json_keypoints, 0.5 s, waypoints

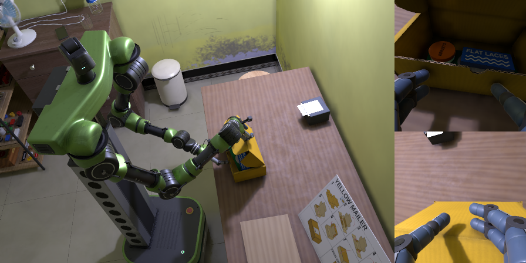R 553 207 985, 38 40 -83, 43 -87 -22, 26, tips 0 -22 145, 12 21 146, -12 21 147. L 422 188 819, 76 31 -57, 38 -92 0, 84, tips 0 51 145, 12 -50 147, -12 -50 147. Base. Camera 689 -866 2339, -21 61 -77, 98 14 -16
{"right": {"points": [507.3, 158.9, 1085.6, 542.7, 227.0, 990.5, 562.6, 186.8, 980.3], "thumb": [0.0, -22.3, 145.3], "index": [11.5, 20.7, 146.5], "middle": [-11.5, 20.9, 146.6]}, "left": {"points": [330.7, 150.2, 887.6, 441.5, 139.9, 818.9, 401.6, 235.8, 818.8], "thumb": [0.0, 51.2, 145.4], "index": [11.5, -49.8, 146.8], "middle": [-11.5, -49.8, 146.9]}, "base": [0.0, 0.0, 0.000]}

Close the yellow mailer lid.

{"right": {"points": [453.3, 140.4, 1043.4, 488.4, 208.4, 948.2, 508.1, 168.3, 937.9], "thumb": [0.0, -22.0, 146.0], "index": [11.5, 21.3, 147.0], "middle": [-11.5, 21.3, 147.1]}, "left": {"points": [321.7, 146.7, 894.4, 432.2, 136.6, 825.1, 392.2, 232.5, 825.4], "thumb": [0.0, 51.3, 145.5], "index": [11.5, -50.0, 146.8], "middle": [-11.5, -49.6, 146.8]}, "base": [-0.2, 0.4, 0.001]}
